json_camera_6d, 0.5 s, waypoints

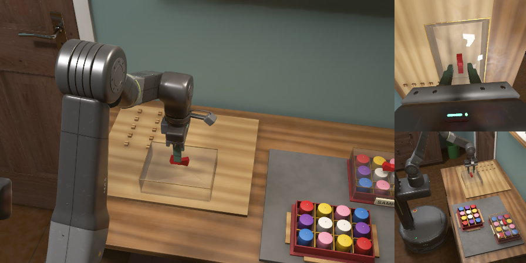R -50 58 1331, -1 74 68, -16 67 -73, 34. Base. Camera 1066, 1 -73 -68
{"arm": {"position": [-0.050, 0.058, 1.331], "rotation": [0.987, 0.115, -0.114, -0.162, 0.668, -0.726], "gripper": 0.034}, "base": [0.000, 0.000, 0.000]}

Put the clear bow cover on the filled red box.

{"arm": {"position": [-0.051, 0.081, 1.352], "rotation": [0.987, 0.115, -0.114, -0.162, 0.669, -0.726], "gripper": 0.034}, "base": [0.000, 0.000, 0.000]}
